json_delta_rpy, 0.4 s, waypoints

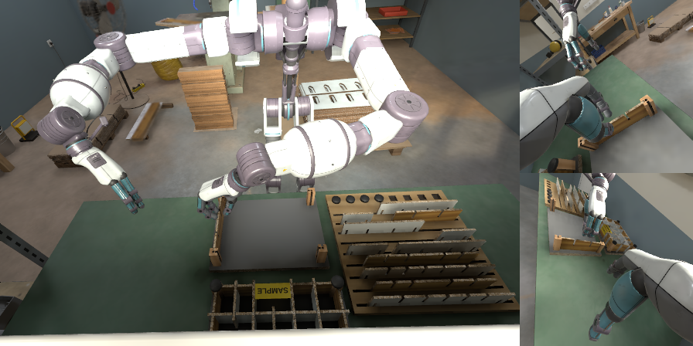R 624 -577 187, 0 0 -100, 66 75 0, 119, tips 21 -14 152, 30 130 154, 6 130 155. L 666 -281 135, 1 -5 -100, 4 100 -5, 13, tips 21 -41 153, 30 -75 155, 6 -75 154. Base. Camera 1138 -123 772, -70 -4 -71, 1 100 -6

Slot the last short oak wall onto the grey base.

{"right": {"position": {"x": -0.3, "y": 1.2, "z": -0.6}, "rotation": {"roll": -0.1, "pitch": 0.1, "yaw": 0.0}, "thumb": {"thumb_x": -0.1, "thumb_y": 0.1, "thumb_z": 0.0}, "index": {"index_x": 0.0, "index_y": -0.1, "index_z": 0.0}, "middle": {"middle_x": -0.1, "middle_y": -0.1, "middle_z": 0.0}}, "left": {"position": {"x": -2.7, "y": 162.1, "z": 11.7}, "rotation": {"roll": 0.3, "pitch": 0.1, "yaw": 21.2}, "thumb": {"thumb_x": 0.0, "thumb_y": -0.1, "thumb_z": 0.1}, "index": {"index_x": 0.1, "index_y": 0.2, "index_z": 0.0}, "middle": {"middle_x": 0.0, "middle_y": 0.3, "middle_z": 0.0}}, "base": {"forward": -0.1, "left": -0.1, "turn_left": 0.0}}
